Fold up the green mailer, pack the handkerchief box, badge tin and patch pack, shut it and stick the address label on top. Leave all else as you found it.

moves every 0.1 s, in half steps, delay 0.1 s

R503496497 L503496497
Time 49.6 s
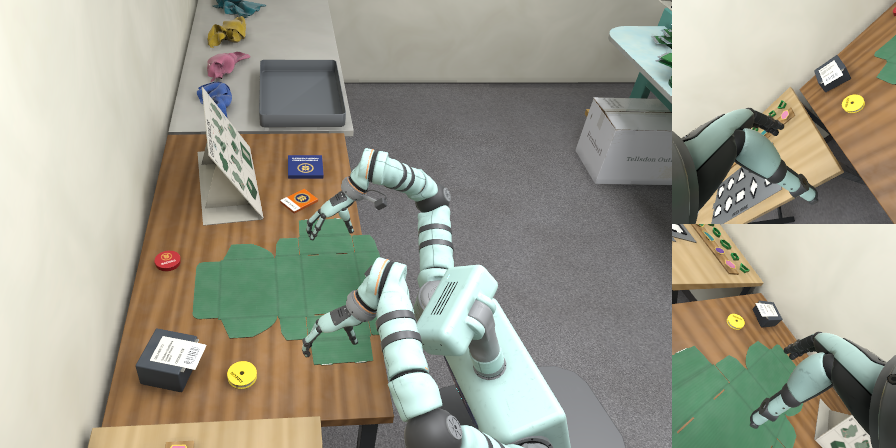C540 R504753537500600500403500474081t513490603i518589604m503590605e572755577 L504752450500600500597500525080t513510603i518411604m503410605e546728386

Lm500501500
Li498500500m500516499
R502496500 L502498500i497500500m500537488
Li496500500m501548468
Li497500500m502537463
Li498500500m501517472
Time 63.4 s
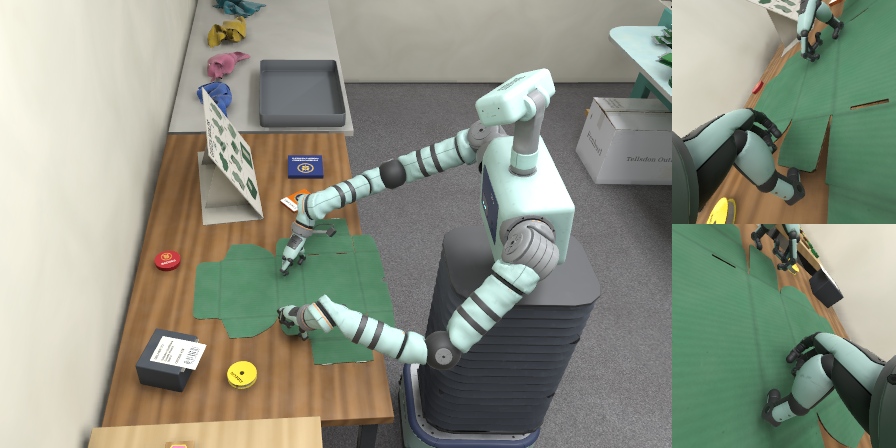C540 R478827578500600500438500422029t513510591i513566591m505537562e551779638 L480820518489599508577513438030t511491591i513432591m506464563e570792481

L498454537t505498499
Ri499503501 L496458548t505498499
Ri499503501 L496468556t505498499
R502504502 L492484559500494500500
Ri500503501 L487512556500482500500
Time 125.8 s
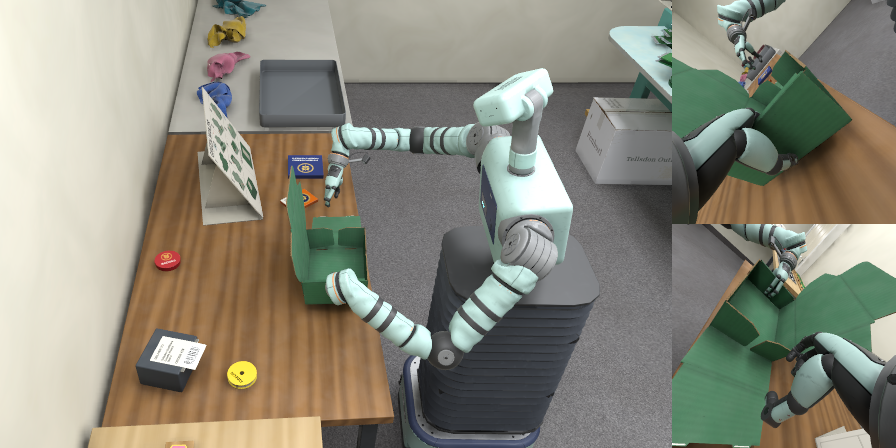C540 R505802628495599487461486409031t513509593i513569594m505537562e579778685 L510806538497600509518509402012t511471604i519449606m504444604e572795484

R502586547t500501498i500500499m500500501 L501440555489490496500t501514500i500484499m500488501e451462519
R501584533t500503497i500498498m501500500 L498482584491480498500t502521500i499481498m500484501e467490548
R501552516t500505498i501496499m500500498 L499518590493478497500t501520500i499482499m500483501e484512561
Rt500500498i500500498m500500501 L502546577496480499500t501519500i499484500m500481500e505526560
Rt500499500i500501500m500500501 L503576544t500515500i499484500m500482499e526540544
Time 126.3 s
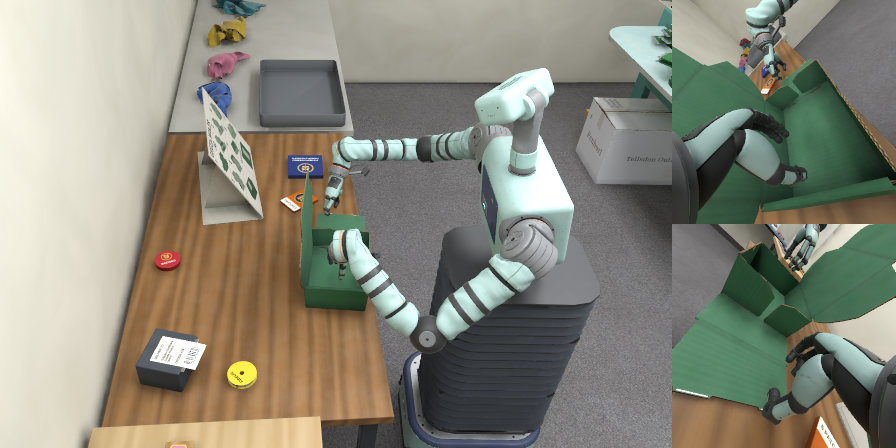C540 R505818636494599487459486410026t513513591i513566592m505536562e585785683 L509805559500600500534500406063t512497605i518423605m504419606e565793494

Rt500498499i500502499 L505586513t501514499m500488499e536542525
L504556499t500511499e525526513
Li500495499m500498500
L502500498
hold
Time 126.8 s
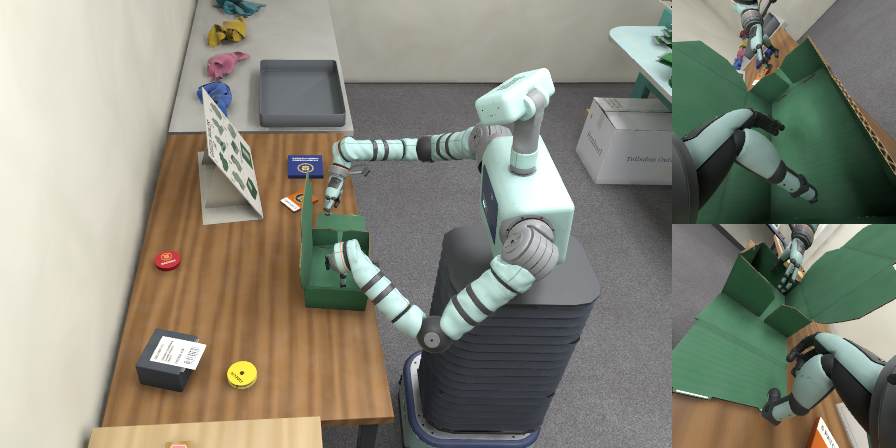C540 R505818636494599488459487410028t513511591i513568592m506537562e585785683 L509815559500600500535500406080t513510603i518411604m503410605e570798497

R502498500
hold
L501498496
hold
hold
R504500501 L502502500
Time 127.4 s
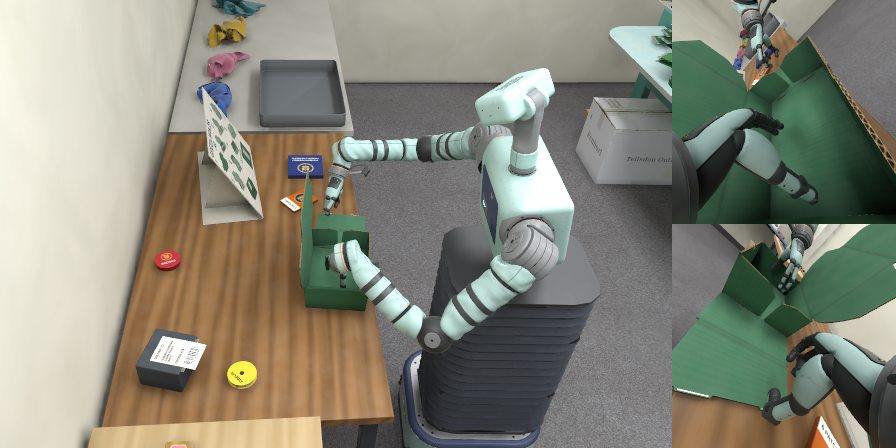C540 R505818636494599488459487410028t513511591i513568592m506537562e585785683 L509815559499600500535500406080t512510603i518410604m503410605e570798497

R520520516 L505522515
R535542529 L507540531
R527540523 L505534523
R509528506 L504520507
R502512489 L502516500
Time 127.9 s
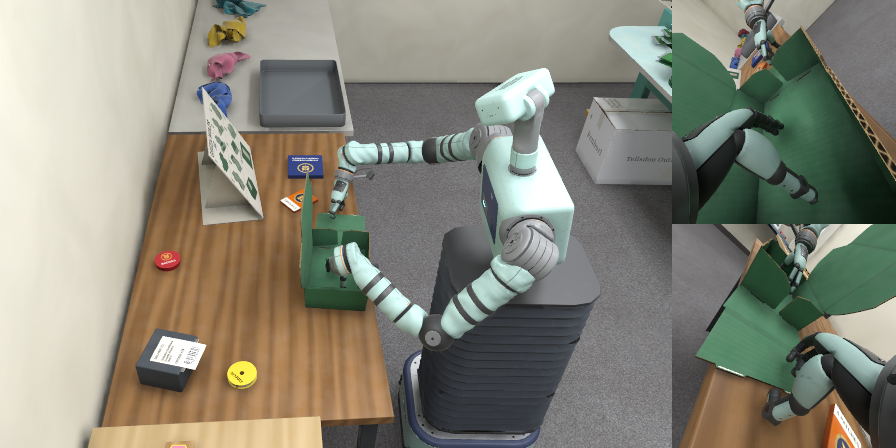C540 R510826641494599487459486410028t513511591i513568592m506537562e591788684 L510822564500600500535500406080t512510603i518410604m503410605e572801501

R500500482 L502514498
R500500480 L502510498
R500498482 L502508498
R499490488 Lm500501501
R499480494
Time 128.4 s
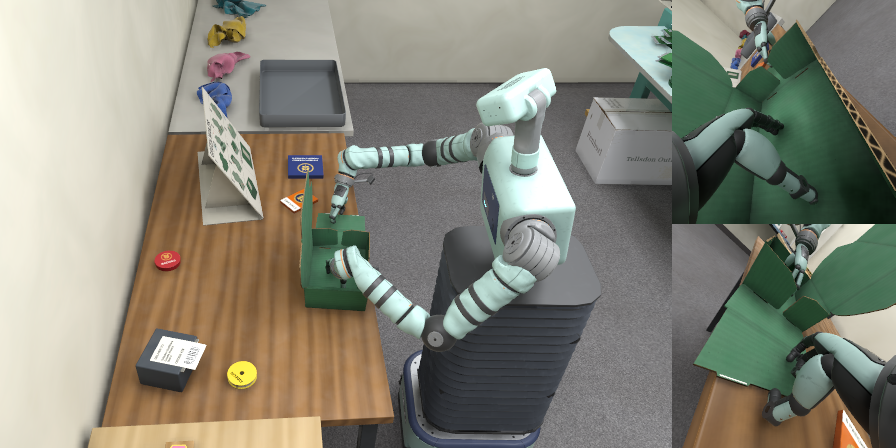C540 R510826637494599488459487410030t512510591i513568592m506537562e590788683 L510824564498600501535502406080t512511603i518410604m504410604e573801501

R501474494
R501470494t502501499 Lm500500502
R500464490t502502499
R499458486 Lt501499500
R499454478e486490501
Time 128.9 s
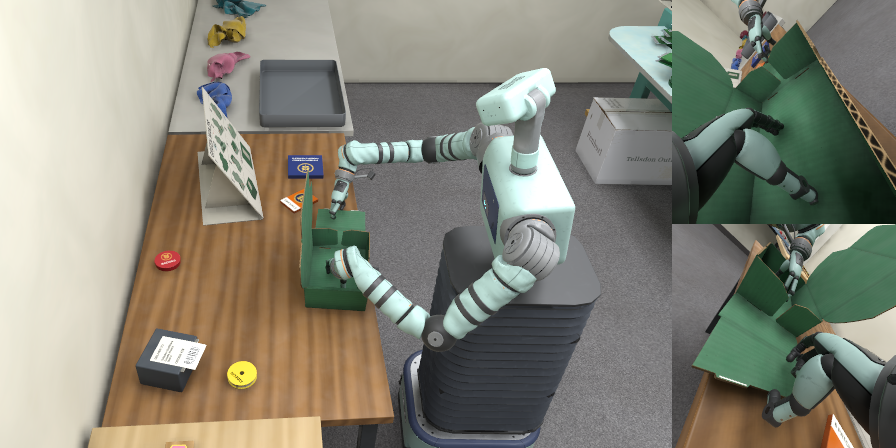C540 R510819636494599488459487410030t513510591i513568592m506537562e588785685 L510824564498600502535502406080t512511603i518410604m504410605e573802501

R500452469
R497442458
R497434447t502502499
R498436441
R497444437 Lm499500501
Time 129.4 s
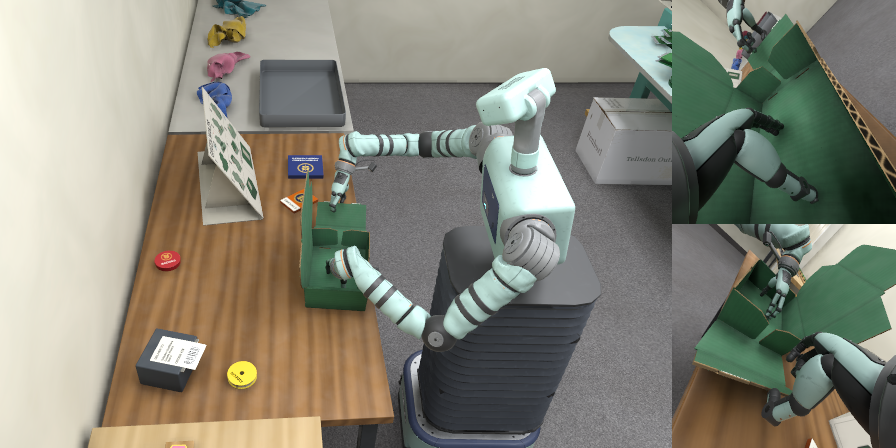C540 R510805626494599488459487410028t513511590i513568592m506537562e581780685 L510824564498600502535502406080t513510603i518410604m504410605e573802501

R499460429
R499474418
R498480415e459508460
R497484417t500499500e458508456 Lt500499499
R497486421e462506455 Lt500498499
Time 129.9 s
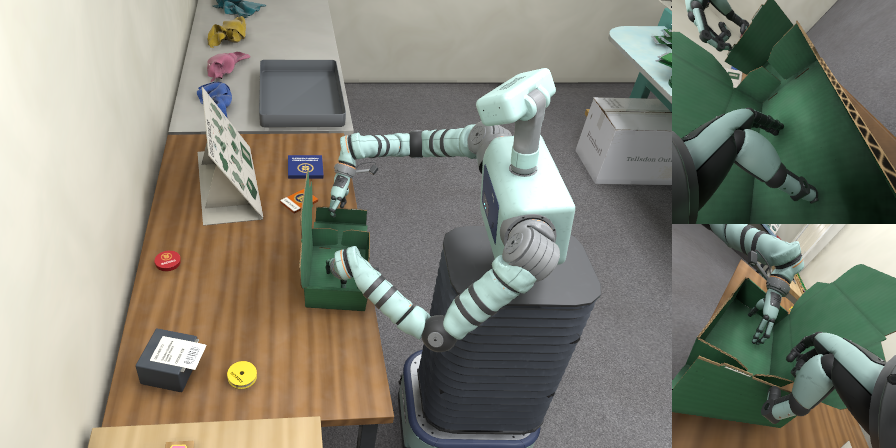C540 R509796604495599488459487410027t514512590i513568592m506537562e570779676 L510824564498600502534502406080t513510603i518410604m504410605e573802501

R499490427t499499500 Lt500498500
R498496433 Lt500499501
R499496447 Lt500501501
R500476498
R503456553498500500500t500499500
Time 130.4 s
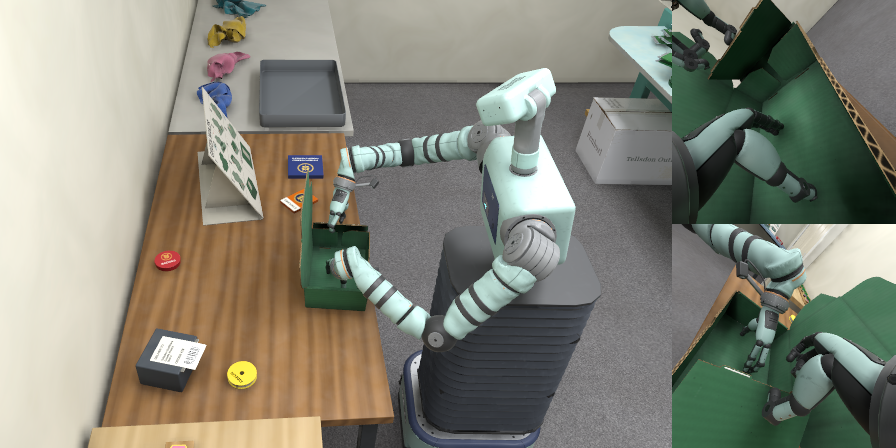C540 R508795589495599488459487410028t513511590i513568592m506537562e563778669 L510824564498600502534502406080t513509603i518410604m504410605e573802501

R508464586496494501500
R511484598494486501500e542492554 Lt499502499
R511496598494484501500e547500547 Lt499503499
R511500598494484501500e546498543
R511502600494484501500e545494537 Lt500502499
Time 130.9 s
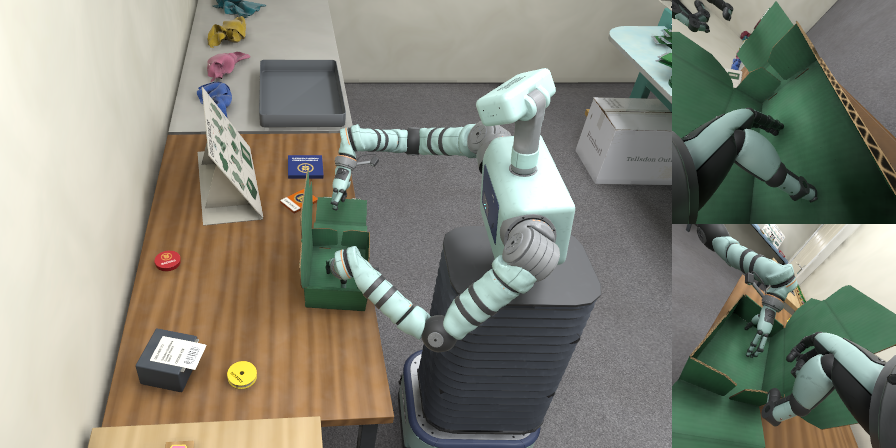C540 R510789613494598483468482407029t513511591i513568592m506537562e574775683 L510824564498600502534502406080t512510603i518410604m503410605e573802501

R511504600494482501500e540492532
R511502600494482501500e535488529 Lt501499500m499501500
R513502599494484501500e528488525 Lt500499501
R513502598494484501500
R511502592496484501500
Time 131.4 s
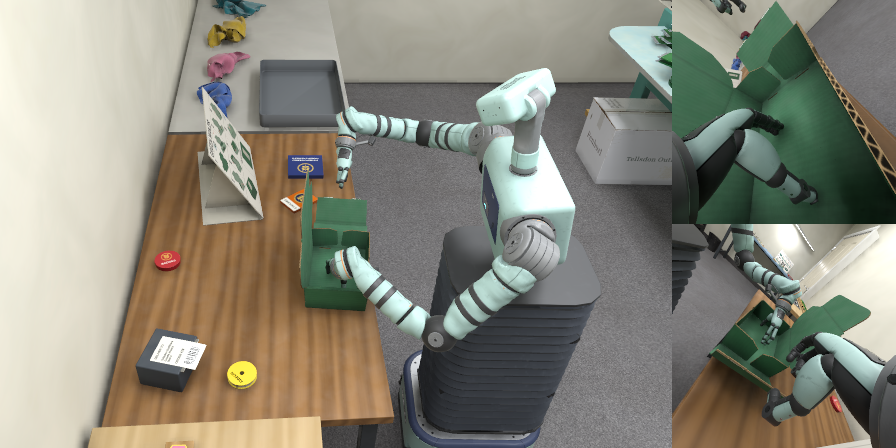C540 R514790640496597476483476405029t513511591i513568592m506537562e584772691 L510824564498600502534502406080t513511603i518410604m503410605e573802501

R508502558498490500500 Lm499501501
R502500518500496500500
hold
Lm500501502
Lt501500500
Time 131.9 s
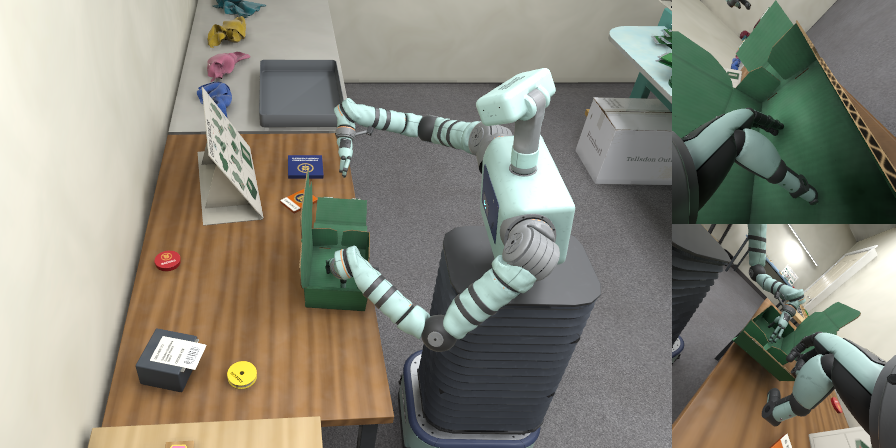C540 R515790649497596474489474404029t513511591i513568592m506537562e585771692 L510824564498600502534502406080t513511603i518410604m503410605e573802501

Rt501499503i500502504m500500504
Rt502494509i501509510m499504518
Rt500487513i502518512m498522536
Rt499482510i503516508m498544538
Ri504511502m499544524
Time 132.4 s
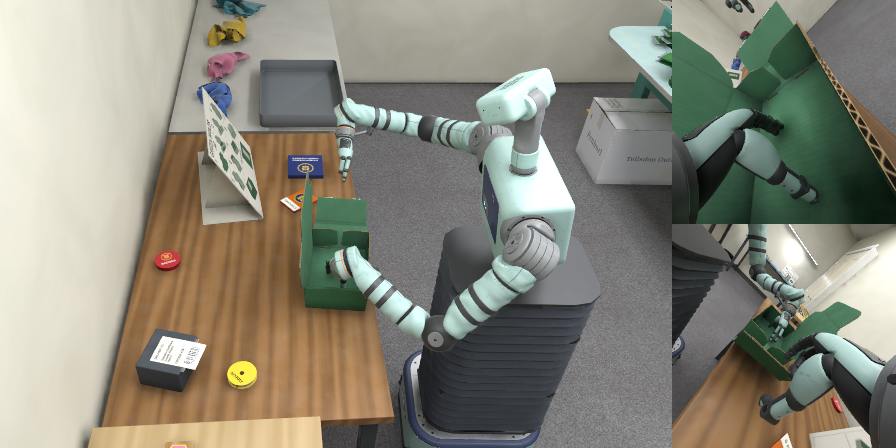C540 R515790650497597474489474404059t514498603i515585604m503554598e585771692 L510824564498600502534502406080t513511603i518410604m504410605e573802501

R502496500t500491500i503503500m500531508
Rt500496499i502501500m500516500
Ri501501500m500509499 Lt500499500
hold
R501502496t500502501i500493501m500497500
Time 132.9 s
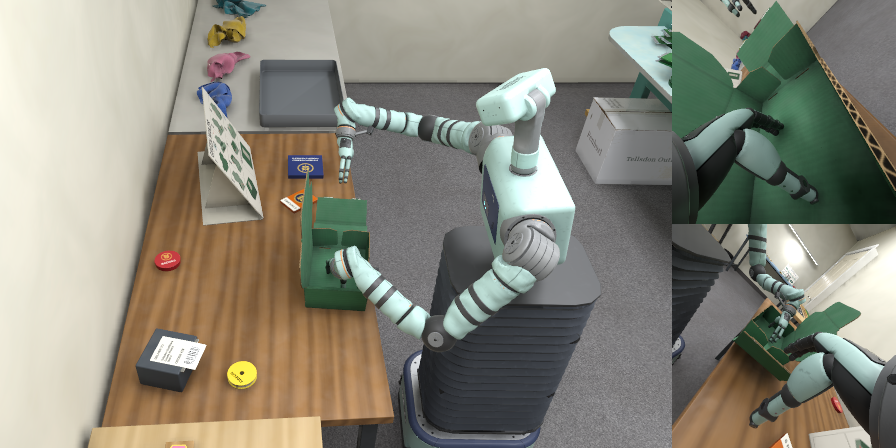C540 R515790650497597474489474404081t513489603i518589604m503589605e585771692 L510824564498600502535502406080t513510603i518410604m504410605e573802501

R500522482t500508501i500487501m500490500
R499544467t500512501i500487500m500487500 Lm499501501
R500556471t500512501i500495500m500490500 Lt500499500
R502556479i500497500 Lt500498500
R499522465t500499500i500496500m500499500
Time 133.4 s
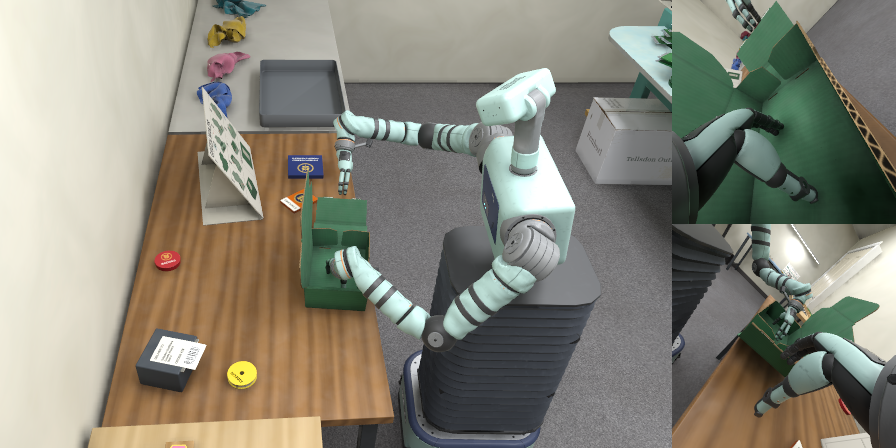C540 R515802644497597474489474404060t513503606i518576605m503575605e586778689 L510824564498600502534502406080t513510603i518410604m503410605e573802501

R498484443t500504500i500490500m500497500 Lt500498500
R498460425t499497499i500499500m500499500 Lt500497501
R496450415t500500499i500502500 Lt501497501
R494458407 Lt500499501m499500500
R496470403t500501499e460508464
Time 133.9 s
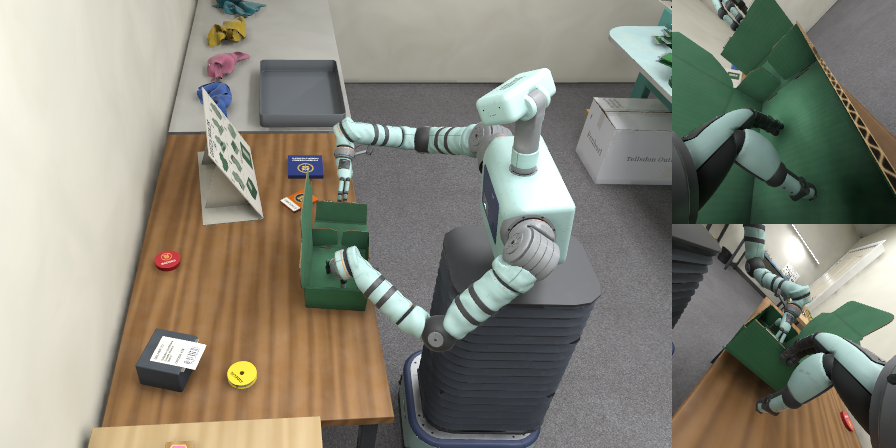C540 R514793621497597475489474404059t513502605i518573605m503573605e578778684 L510824564498600502534502406080t513508604i518410604m503410605e573802501

R497486417t500501500i500499500m501500500e466516464
R498498433t500512500i500492500m500497500e475516469 Lt501501499
R500506441t500502500i500501500m500501500
R499508445i500504500 Lm500501501
R499518455 Lt500499500
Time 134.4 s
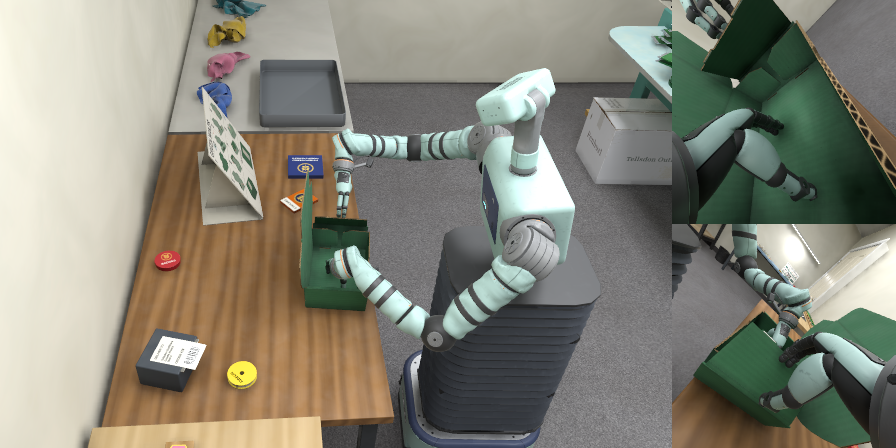C540 R513794604497597474489474404054t513506605i518572605m503574605e571781676 L510824564498600501534502406080t513508603i518410604m503410605e573802501

R499528465 Lt501498500
R500536473i500503500
R500538480i500501500 Lt501497501m499501502
R501540485
R500538492t500501500i500497500m500498500 Lt500498501
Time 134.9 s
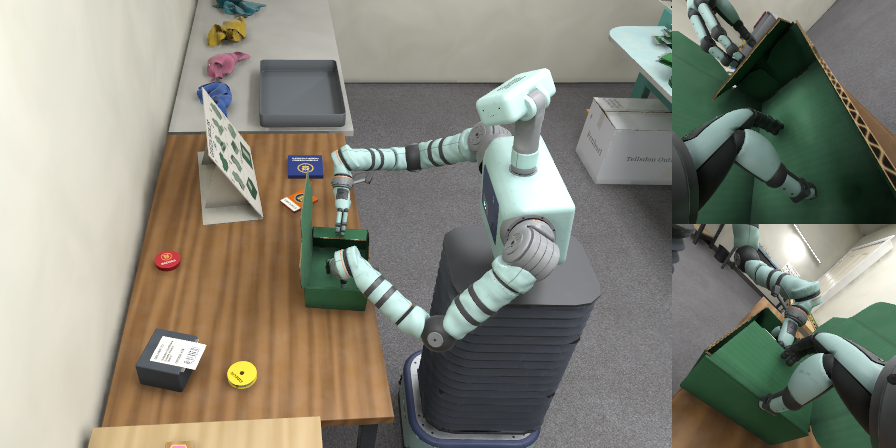C540 R513803598497596474489474404058t513505605i518576605m503575605e572787670 L510824564498600502534502406080t514507603i518410604m504410605e573802501

R500534498t500504500m500498500 Lm499502501
R500530502502500500500t500511500i500493500m500495500 Lt500498500
R501524504510500498500t501521498i500487500m500492500
R500520502516500499500t502529495i499482499m500489499
R500518500518500498500t502522496i499487499
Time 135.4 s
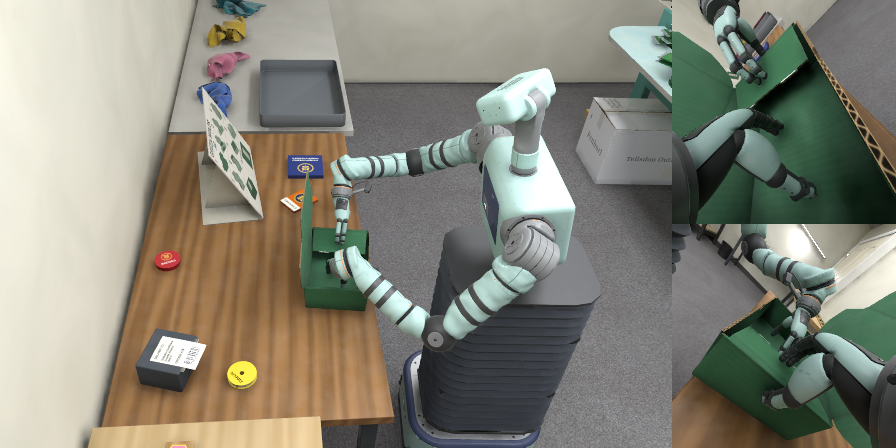C540 R513811599498598482489482402038t513516604i517565605m503567605e572788669 L510824564498600501534502406080t513506603i518410604m503410605e573802501

R499518496518500498500t502524494i500485497m500489498
R499520494516500499500t501518496i500489498m500493499
R499520496514500497500t501513498i500493499m500496500
R499518496514500497500t501509499i500499500m500501501 Lm501501501
R499518496514500497500t501506499i500502500m500503501
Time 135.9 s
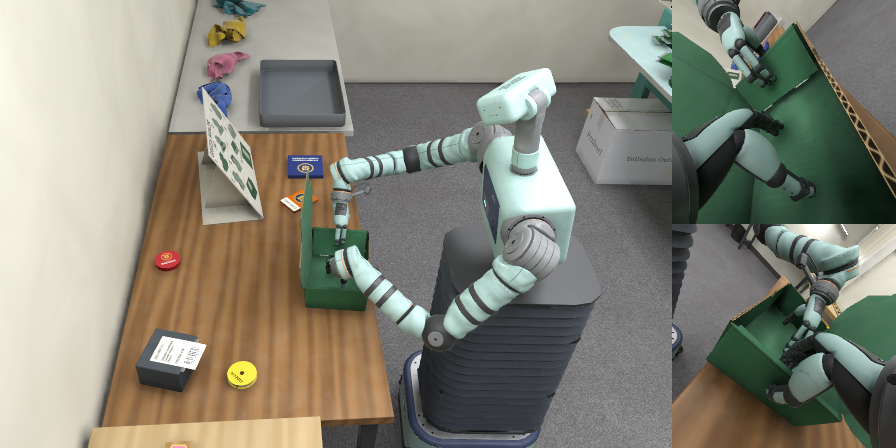C540 R513815600500600495489495401027t513520604i517558604m503561604e569786669 L510824564498600502535502406080t514506603i518410604m503411605e573802501

R497522497522500497500t500504500i500504501
R495526497528500496500t500506499i500501500m500501500
R496518501520500498500t501514496i500492498m500496499 Lm500501501
R498506502t502521494i500487497m500493499
R501500504m500494498
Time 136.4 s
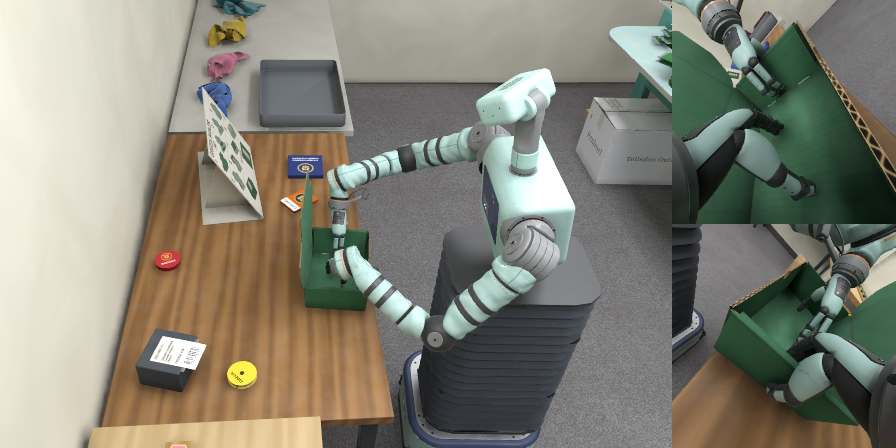C540 R512820601502599512489512401025t513523603i518559604m503561604e565783666 L510824564498600501535502406080t514505603i518410604m504410605e573802501

R501500504t502523492i499484496m500490498
R500500502i499484496m500490498 Lt499500500
R501500504
R499500506490500502500t502522492m501490497e515516501
R500500508480500502500
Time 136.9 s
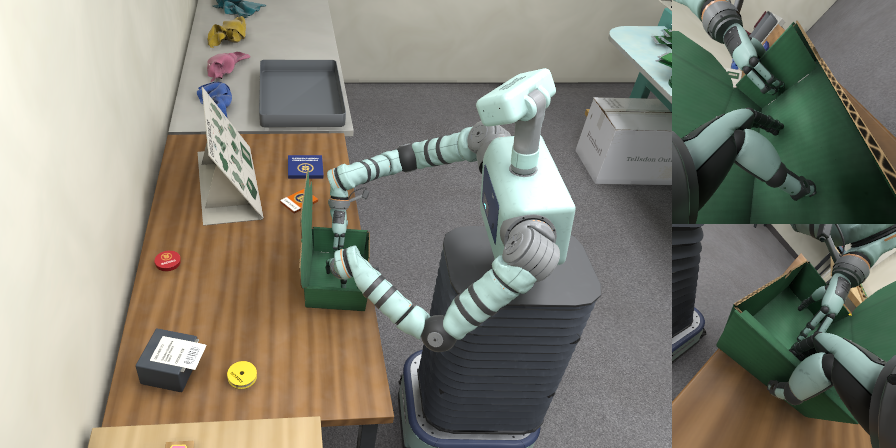C540 R512820602501600508489508401018t513526603i517556604m503558604e567784667 L510824564499600501535502406080t514505603i518410604m504410605e573802501

R502498508476500503500t502522492i500484495m500490497 Lt498500500
R501498504474500503500 Lm500502501
R500496502472500504500t501518493i500485495m500491498
R500496502474502503500t501518493
R500496498484500501500t501518493i499489496m500494499
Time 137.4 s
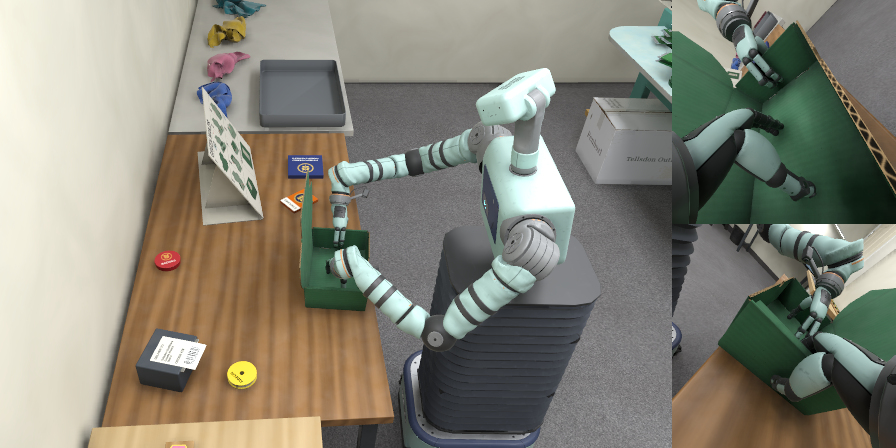C540 R512820603498599484489484402004t513533602i518549603m504551603e574790669 L510824564498600501535502406080t513506603i518410604m503411605e573802501

Rm500494498
Rt501518492i499488495
R499498496m501494497
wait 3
R499506496502500500500t500515494i499491496
R501514494t500512496i499493497m500496498 Lm500501500
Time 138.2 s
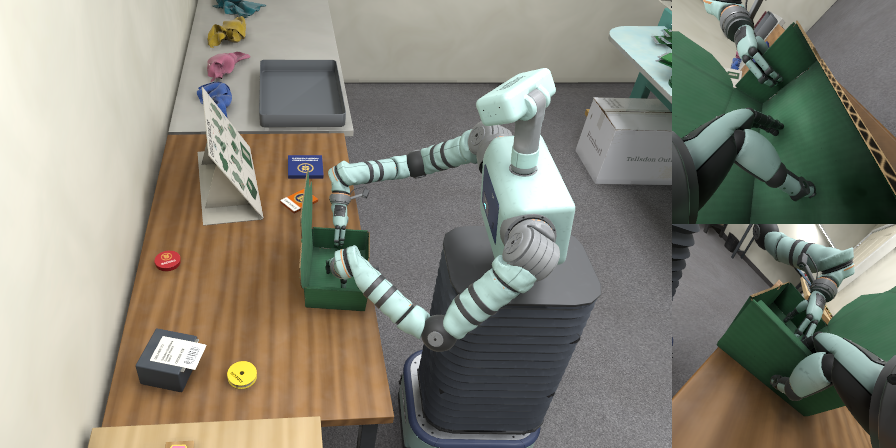C540 R512820603498599483489483402004t513533602i518549604m504550604e574791669 L510824564498600501535502406080t513506603i518410604m503411605e573802501

R501520494504500499500t500509497i500494498
R499528496506500499500t501510497m499498500
R499530496506500499500t502510497i500496499 Lm501501501
R499526496t502509497 Lt500499500
R499526496504500499500
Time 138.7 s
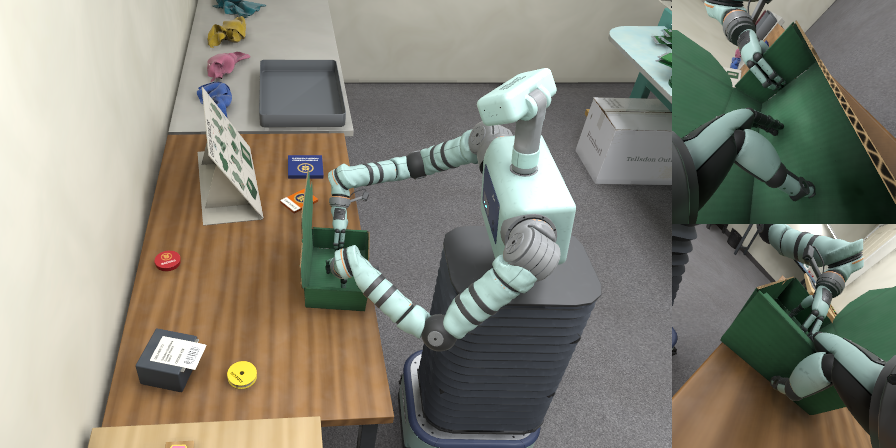C540 R512823603498599486489486402005t512532603i518549604m503550604e574791668 L510824564498600501535501406080t513505603i518410604m503410605e573801501

Rt502508497i500497499m500499499
hold
Lt501500500
Rt501508498 Lm502502501
L500508498497500497500
hold
R502524498
Lt501502500
Lm502503502
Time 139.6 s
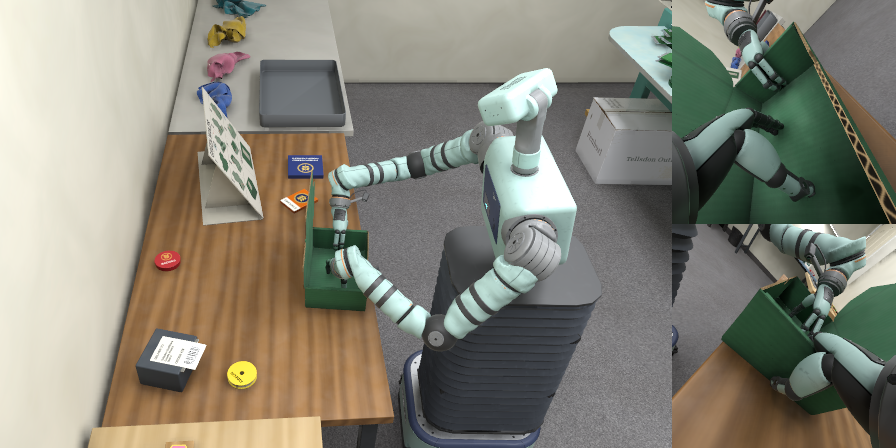C540 R512823603498599487489487401006t512531603i518549604m503550603e574791668 L510824564499600501535502406080t514507603i518410604m503410605e573801501

Lt501501500
Lt500501501
Lt499503500
Lt499503500
hold
Lt500503499m502503501
hold
R500522498t501504499i500499500 Lt500501500
R500518498t500499500i500501500m500501500
R500512498
R500508498t500498500i500502500m500502500 Lm502504501
R502486498t500498500i500502500m500503500
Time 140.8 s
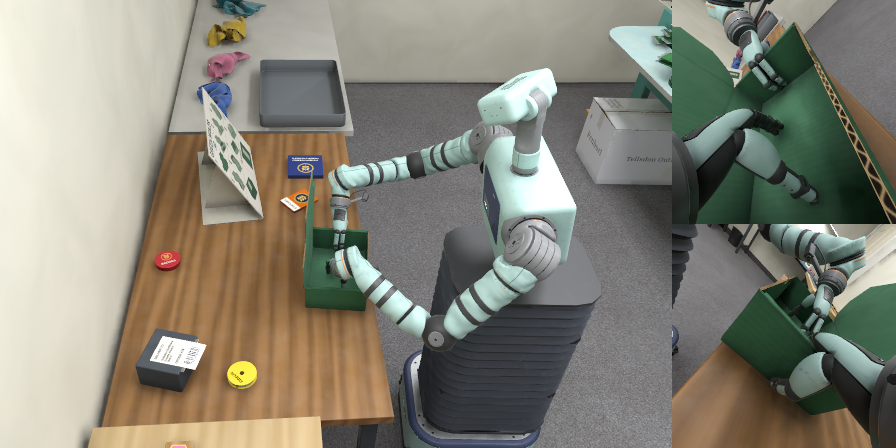C540 R512823603498599487489487401009t512529603i518550604m503551603e574791668 L510824564499600502535502406080t513511603i518410604m504410605e573802501

R502452498t500497500i500504500m500504500
R500422498t500493501i500506501m500506501
R502414500t501492501i500507501m500506501
R503424526497510497500i500506501m500504501e496468528 L504492499497492497500t499499500m500503501
R504442565494526493500t501496501m500503501e524474546 L503468503499482496500
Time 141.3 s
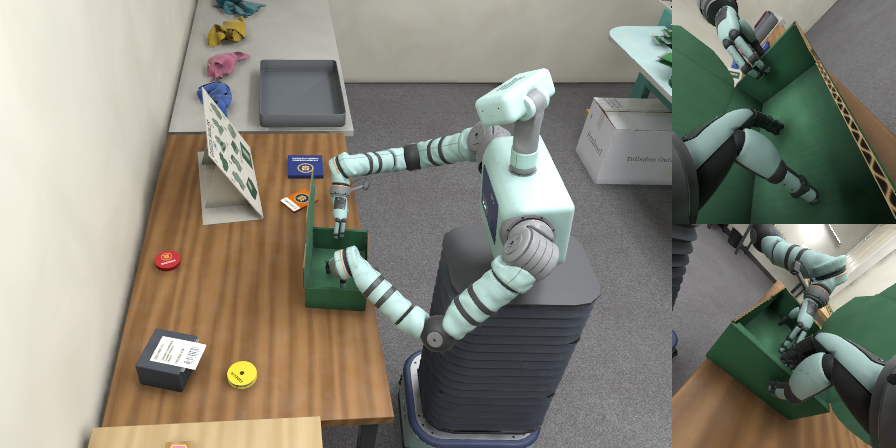C540 R512807603499599488488488401023t512522604i518557605m503558604e571783674 L510824564499600501536502407080t513511603i518410604m505410605e573802501

R496470595494542489500e545482556 L502448508502474498500m499501500
R486502607495552487500t500498500e553492548 L506444507503470497500m499498499
R460520592495558487500t500499500 L506446507503470497500
R425522563497560486500 L502446508503472497500
R399518524501560487500 L497448507505472497500e488492519
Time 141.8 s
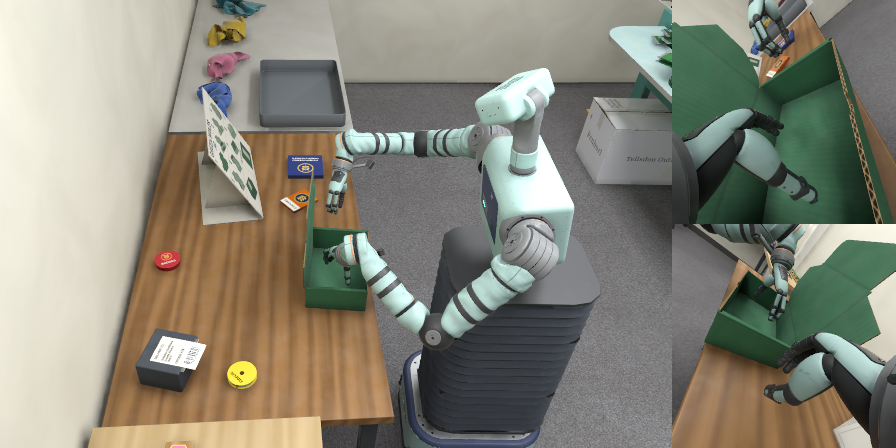C540 R505805628503598482445486418028t513519604i518559605m503560605e579780683 L511811566501600504559503419080t512510603i518410604m504411605e571800502

R386510485504560489500 L497446505505470497500e486492521
R396510453505544493500 L499450504504474499500e481486508
R417518428504522499500 L503460503502478500500e482484500
R449516435 L504474501502484500500
R481506467 L504488499
